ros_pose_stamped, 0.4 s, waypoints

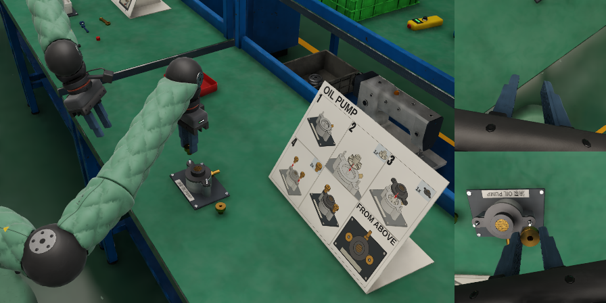R 816 -317 108, 0 0 -100, -37 93 0, 25. L 618 -198 136, 26 -21 -94, -62 -78 0, 32. Camera 535 -1366 966, 27 73 -63, 93 -35 -1
right_pose: {position: {x: 0.8162, y: -0.3168, z: 0.1076}, orientation: {x: 0.186, y: -0.982, z: -0.002, w: 0.002}}
right_gripper: {position: 0.0248}
left_pose: {position: {x: 0.6179, y: -0.1981, z: 0.1358}, orientation: {x: 0.930, y: -0.326, z: 0.161, w: 0.055}}
left_gripper: {position: 0.0317}

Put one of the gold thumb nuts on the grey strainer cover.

right_pose: {position: {x: 0.8164, y: -0.3174, z: 0.1025}, orientation: {x: 0.186, y: -0.983, z: 0.000, w: 0.001}}
right_gripper: {position: 0.0000}
left_pose: {position: {x: 0.6176, y: -0.1979, z: 0.1360}, orientation: {x: 0.929, y: -0.327, z: 0.162, w: 0.056}}
